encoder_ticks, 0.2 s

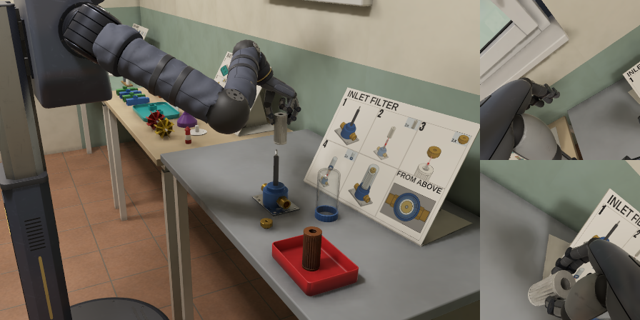R joints 52 43 -55 111 32 -89 65, 565 -208 186, 0 0 -100, 97 -23 0, 28, tips 15 26 124, 24 68 125, 6 69 125, -10 42 56, -22 41 51. L joints 126 -5 -81 54 -96 97 -121, 554 -93 595, 0 0 -100, -100 0 0, 96, tips 15 12 123, 21 -106 124, 4 -106 125, -13 -107 122, -28 -104 102. Torso joints 779. Camera -172 -1296 595, 45 81 -38, 87 -49 -1
2635,2538,1417,3305,2409,1030,2788,28,15,26,124,24,68,125,6,69,125,-10,42,56,-22,41,51,3485,1990,1130,2667,955,3153,673,96,15,12,123,21,-106,124,4,-106,125,-13,-107,122,-28,-104,102,779

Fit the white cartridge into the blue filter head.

2613,2655,1468,3390,2492,1070,2726,13,15,45,119,23,59,123,6,60,122,-11,43,56,-22,41,51,3485,1991,1130,2669,955,3154,673,96,15,12,123,21,-106,124,4,-106,125,-13,-107,122,-28,-104,102,779
